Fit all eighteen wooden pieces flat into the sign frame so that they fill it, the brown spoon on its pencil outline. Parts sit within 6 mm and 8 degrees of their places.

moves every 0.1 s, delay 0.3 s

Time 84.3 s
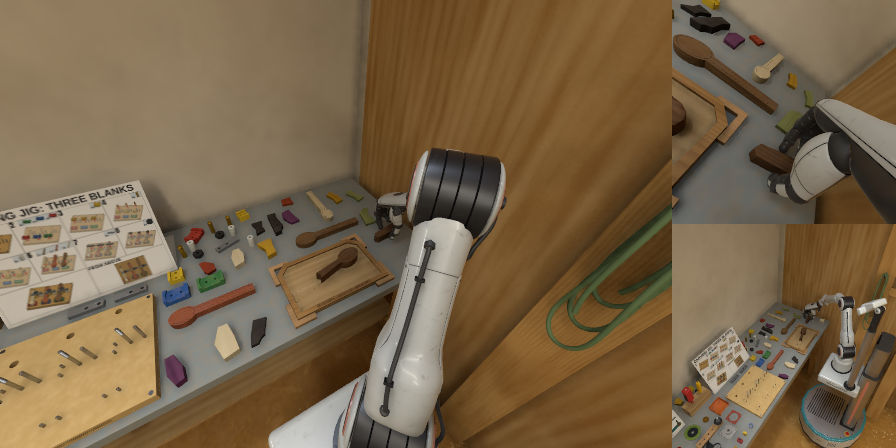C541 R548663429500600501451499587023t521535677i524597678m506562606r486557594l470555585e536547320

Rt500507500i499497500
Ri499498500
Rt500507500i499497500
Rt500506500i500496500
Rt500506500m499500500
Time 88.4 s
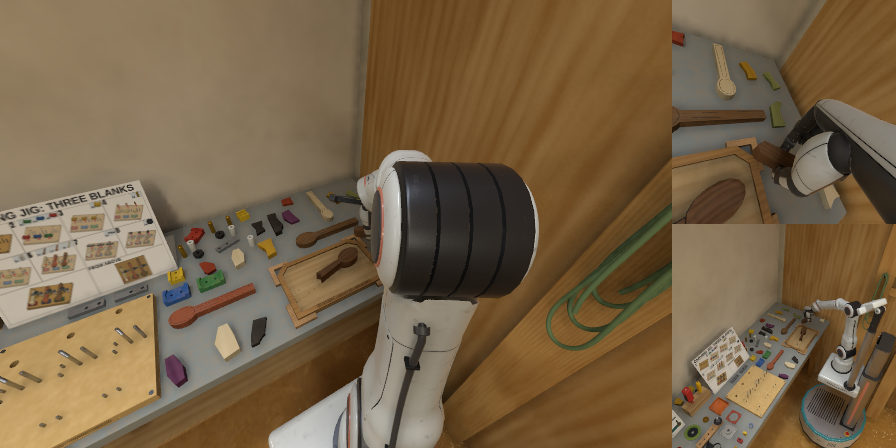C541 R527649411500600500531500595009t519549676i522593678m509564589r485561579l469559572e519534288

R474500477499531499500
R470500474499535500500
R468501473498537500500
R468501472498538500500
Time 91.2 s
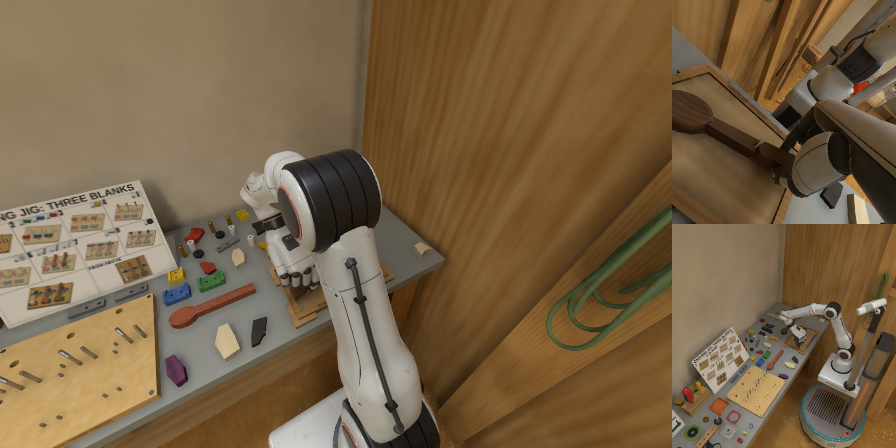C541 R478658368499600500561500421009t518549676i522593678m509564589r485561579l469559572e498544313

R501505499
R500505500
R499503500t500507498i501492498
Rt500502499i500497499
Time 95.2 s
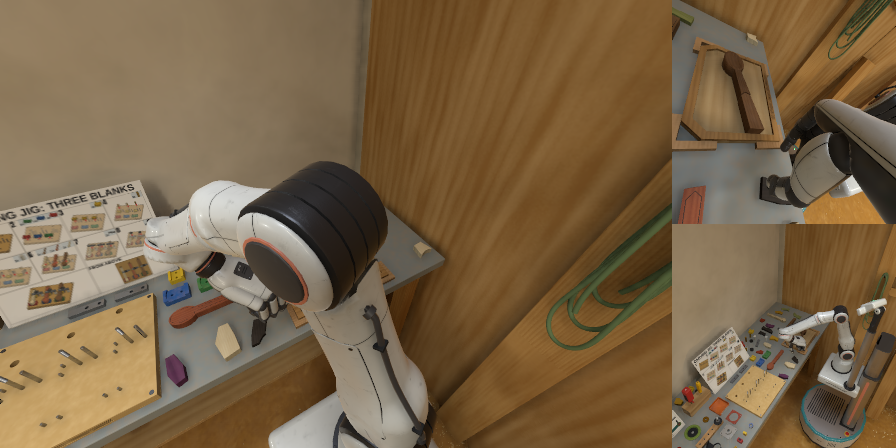C541 R452654341502600501600498505028t522532676i522601678m509562605r486557594l470556584e495538290

R499508498
hold
hold
hold
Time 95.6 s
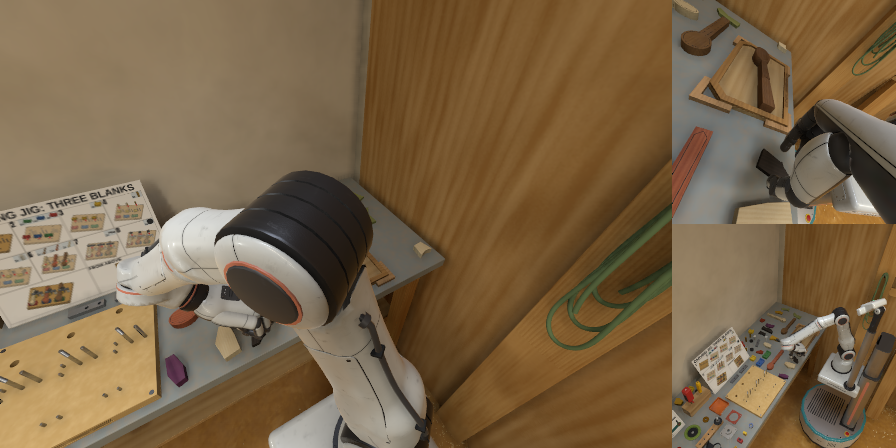C541 R448660337502600501598498521028t522532676i522601678m509562605r486557594l470556584e492538288

hold
hold
R502499501
hold
hold
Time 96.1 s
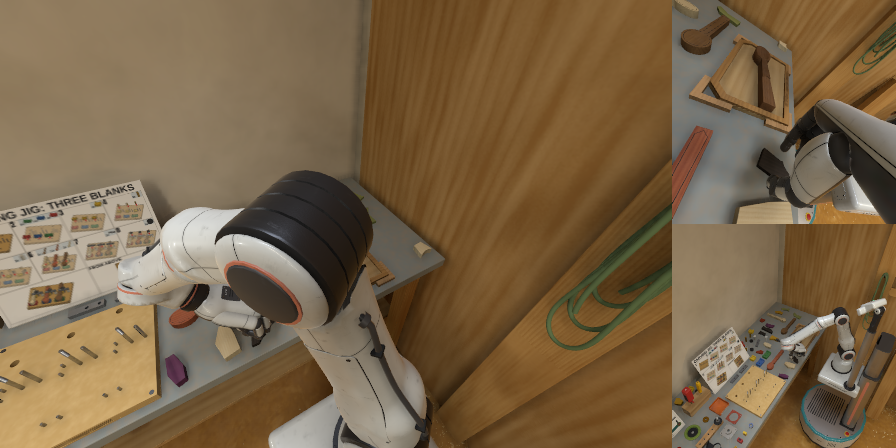C541 R448660337502600500598498520028t522532676i522601678m509562605r486557594l470556584e493538288

hold
R501501500
R501503500
R501505499
R501505499
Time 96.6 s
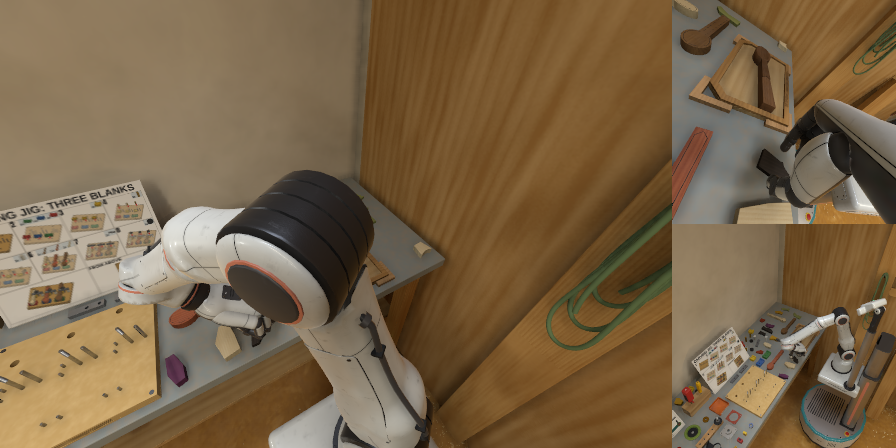C541 R448660337502600500598498520028t522532676i522601678m509562605r486557594l470556584e493538288

R501505500
R501505500
R501505500
R501505500
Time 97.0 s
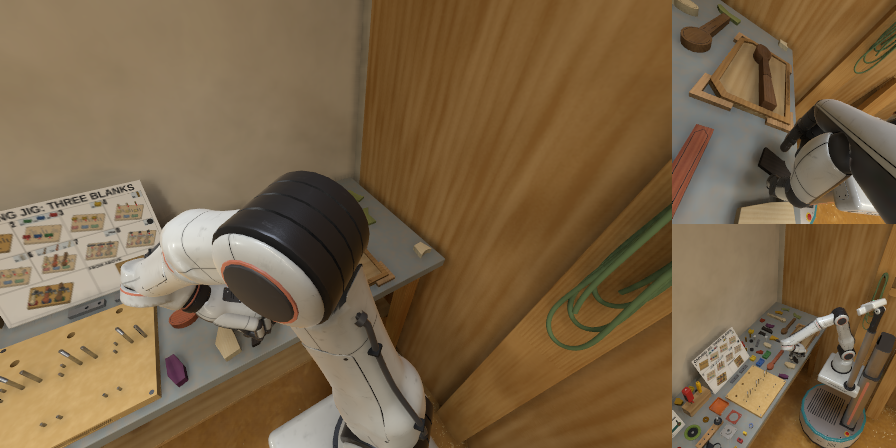C541 R448662337502600501598498520028t522532676i522601678m509562605r486557594l470556584e491539289

R501505500
R501505500
R501505500
R501499500
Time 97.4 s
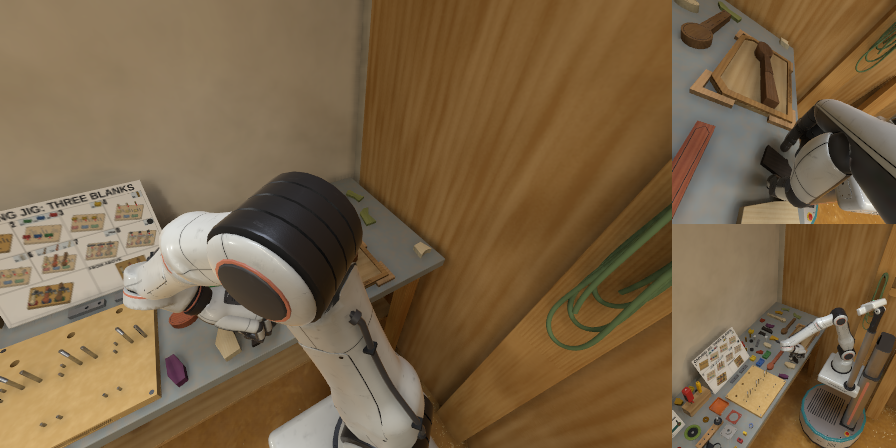C541 R448664337502600500598498520028t522532676i522601678m509562605r486557594l470556584e490539289

Rt500500501
Rt500500501
R501500500
hold
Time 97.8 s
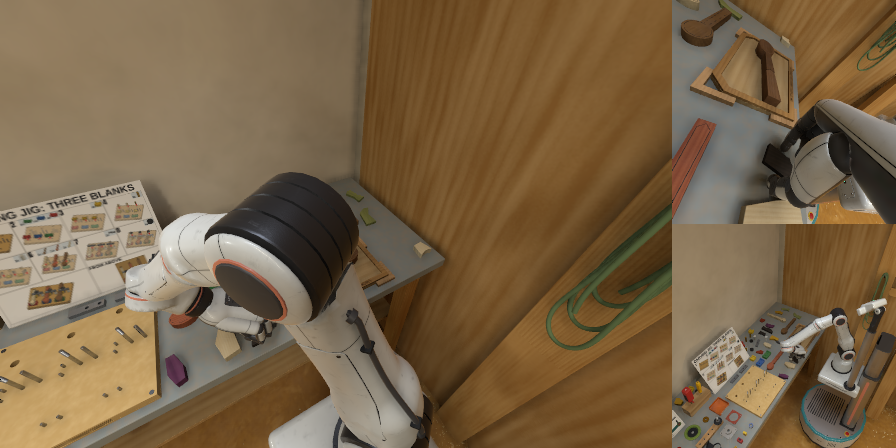C541 R448665337501600501598499520028t521532676i522601678m509562605r486557594l470556584e490539289

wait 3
R501501500t500503500i500498500
Rt500506500i500495500
hold
Rt500506500i499495500
Rt500506500i499495500
Rt500506500i500495500
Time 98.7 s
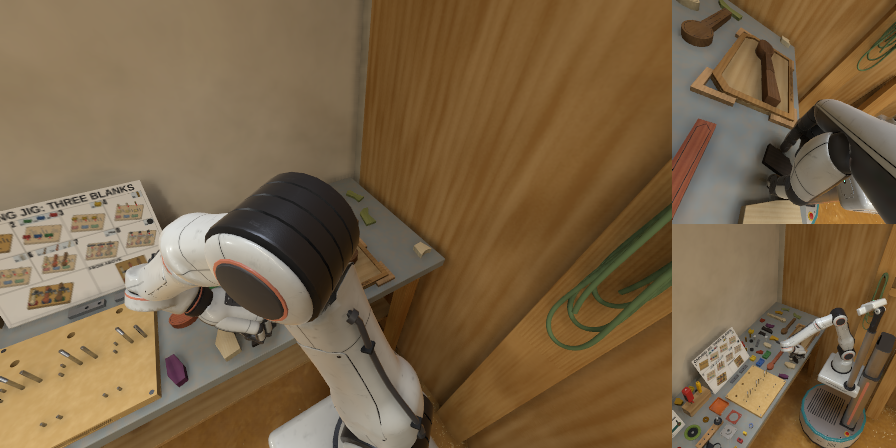C541 R448665337501600501598499520024t521535677i522598678m509562605r486557594l470556584e490539289

Rt500507499i500494500
Rt500508499i500499500
Rt500506499i500496499r500500499
Rt501509498i501492498m500500497r500500496l500500498
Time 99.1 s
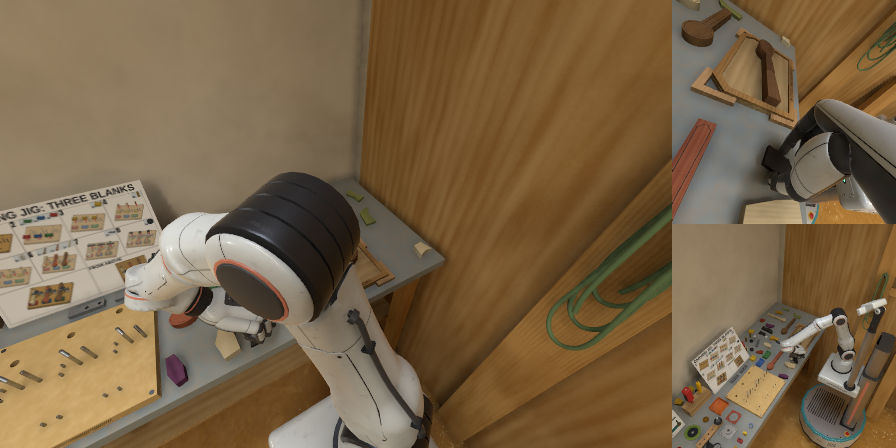C541 R448665337501600501598499520017t521539678i522593679m509562605r486557594l470556584e490539289

Rt501511497i501488497m500499495l501500496
Rr500500496
Rt501513497m500500495r500500496l501501496
Rm500500495r500500496l501501496
Rm500500496r500501496
